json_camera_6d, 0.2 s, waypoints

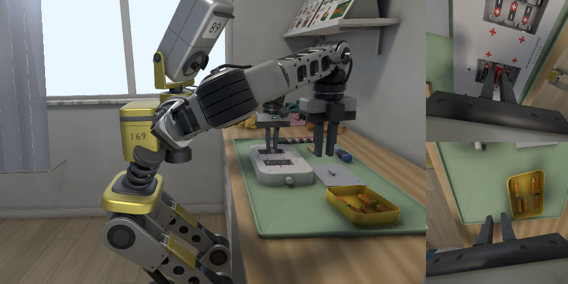R 252 20 725, 2 96 27, 99 -6 14, 17. L 203 16 1105, 2 96 27, -100 2 -1, 13. Base. Camera 383, -2 -96 -27
{"right": {"position": [0.252, 0.020, 0.725], "rotation": [-0.152, -0.263, 0.953, 0.988, -0.061, 0.141], "gripper": 0.017}, "left": {"position": [0.203, 0.016, 1.105], "rotation": [0.018, 0.266, -0.964, -1.000, 0.025, -0.011], "gripper": 0.013}, "base": [0.000, 0.000, 0.000]}

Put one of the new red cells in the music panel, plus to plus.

{"right": {"position": [0.252, 0.020, 0.726], "rotation": [-0.152, -0.261, 0.953, 0.988, -0.063, 0.141], "gripper": 0.017}, "left": {"position": [0.203, 0.035, 1.111], "rotation": [0.026, 0.264, -0.964, -0.999, 0.028, -0.019], "gripper": 0.000}, "base": [0.000, 0.000, 0.001]}
